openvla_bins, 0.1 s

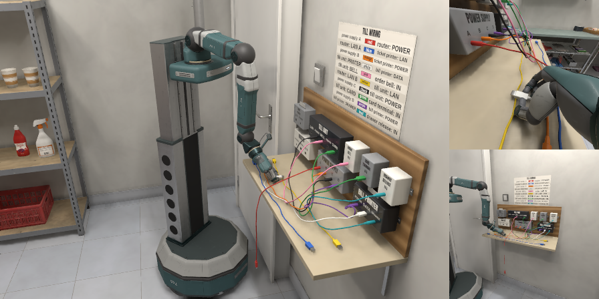R 232 129 1597, 64 71 29, -5 41 -91, 4, tips 18 33 106, 18 60 108, 6 44 70. Base. Camera 1664, -3 -91 -41

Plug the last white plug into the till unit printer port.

128 128 128 128 128 128 6 128 128 128 128 128 128 128 128 128 128 128 128
